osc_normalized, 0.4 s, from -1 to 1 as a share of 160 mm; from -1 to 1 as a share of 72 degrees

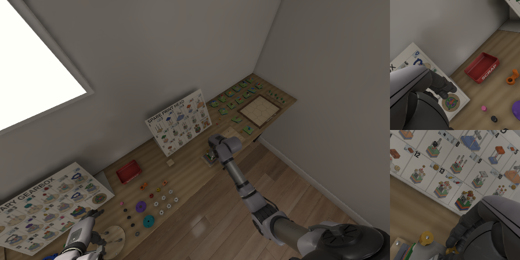R 501 -308 104, 0 0 -100, 100 6 0, 7, tips 14 36 123, 21 57 124, 5 59 125, -12 43 55, -28 40 51. L 369 320 220, 0 0 -100, -100 0 0, 96, tips 15 12 123, 26 -105 124, 5 -106 125, -16 -106 122, -40 -102 103. Base. Head -28 58. Camera 221 -32 910, 47 -25 -85, -47 -88 0

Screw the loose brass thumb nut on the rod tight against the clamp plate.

[0.000, 0.000, 0.000, 0.000, 0.000, 0.000, 0.82, -0.048, -0.210, 0.108, 0.007, 0.097, 0.039, 0.000, 0.138, 0.073, 0.000, 0.000, 0.000, 0.000, 0.000, 0.000, 0.000, 0.000, 0.000, 0.000, 0.000, 0.000, -1.00, 0.000, 0.000, 0.000, 0.000, 0.000, 0.000, 0.000, 0.000, 0.000, 0.000, 0.000, 0.000, 0.000, 0.000, 0.000, 0.000, 0.000, 0.000, 0.000, 0.000]
